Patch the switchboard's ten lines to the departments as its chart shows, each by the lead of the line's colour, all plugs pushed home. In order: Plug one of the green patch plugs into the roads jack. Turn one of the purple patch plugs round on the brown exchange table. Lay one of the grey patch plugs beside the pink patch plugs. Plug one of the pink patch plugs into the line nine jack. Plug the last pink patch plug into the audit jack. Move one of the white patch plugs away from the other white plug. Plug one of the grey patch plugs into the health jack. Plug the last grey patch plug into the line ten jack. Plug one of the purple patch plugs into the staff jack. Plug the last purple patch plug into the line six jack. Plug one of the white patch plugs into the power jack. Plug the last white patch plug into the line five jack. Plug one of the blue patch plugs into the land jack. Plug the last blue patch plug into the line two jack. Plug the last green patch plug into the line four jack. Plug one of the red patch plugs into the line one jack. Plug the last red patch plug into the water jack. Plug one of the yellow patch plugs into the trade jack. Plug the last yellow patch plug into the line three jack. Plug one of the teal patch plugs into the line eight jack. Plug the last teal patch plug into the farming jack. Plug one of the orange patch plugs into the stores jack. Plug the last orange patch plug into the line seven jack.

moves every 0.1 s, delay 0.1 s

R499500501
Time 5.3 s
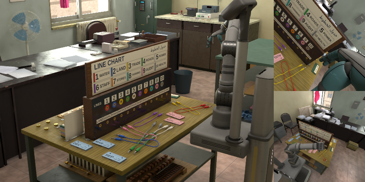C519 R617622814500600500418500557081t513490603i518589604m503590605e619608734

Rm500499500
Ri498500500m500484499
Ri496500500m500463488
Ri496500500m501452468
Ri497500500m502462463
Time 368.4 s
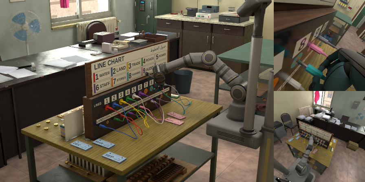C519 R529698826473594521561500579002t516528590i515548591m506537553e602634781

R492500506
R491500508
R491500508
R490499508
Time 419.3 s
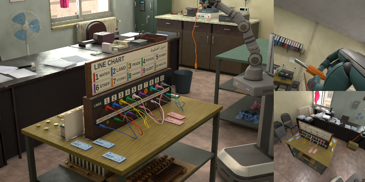C519 R616573926476554419436429471002t515529590i515549591m506538553e700613947

B497555466
B496552468
B496549470
B496545472
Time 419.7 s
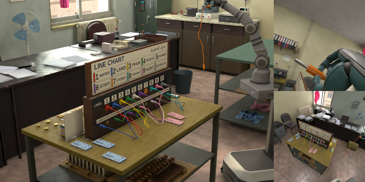C519 R622573916469554422433429477002t515529590i515549591m506538553e707613930

B497542474
B498539476
B498536478
B497532480
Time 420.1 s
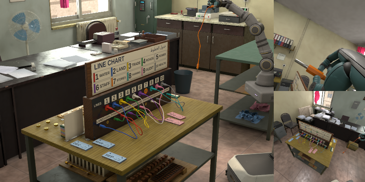C519 R625573909464554424432429482002t515529590i515549591m506538553e712613917

B497528483
B498524485
B499521487
B499517489
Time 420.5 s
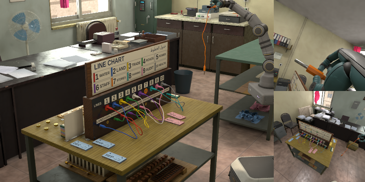C519 R628573904460554426431429485002t515529590i515549591m506538553e714613908

B498513492
B499509495
B499505497
B500503498
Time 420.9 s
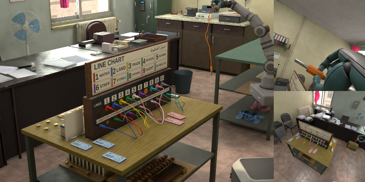C519 R629573902459554427431429486002t515529590i515549591m506538553e715612904

B501505497
B503510494
B505517490
B506525486
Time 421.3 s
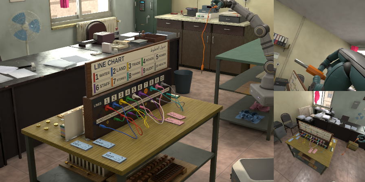C519 R628573901458554427430429488002t515529590i515549591m506538553e715613901

B508531482
B510537479
B512543476
B513548472
